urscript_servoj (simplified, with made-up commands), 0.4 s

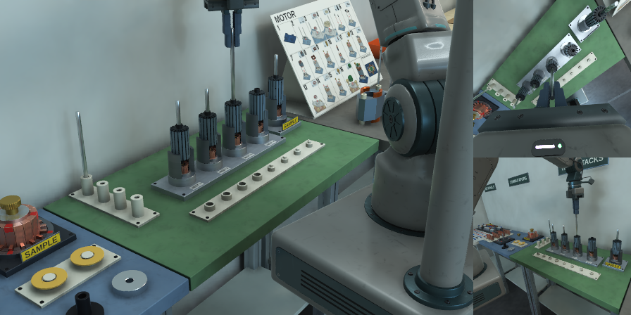R joints 27 33 28 81 -16 70 28, 620 -90 1060, 0 0 -100, -43 -90 0, 8. Torso joints 520. Camera -407 765 1407, 69 -58 -43, -65 -76 -1
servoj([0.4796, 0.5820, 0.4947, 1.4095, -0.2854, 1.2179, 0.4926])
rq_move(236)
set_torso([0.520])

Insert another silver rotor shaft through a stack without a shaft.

servoj([0.4699, 0.6212, 0.4717, 1.4767, -0.3030, 1.1136, 0.5084])
rq_move(255)
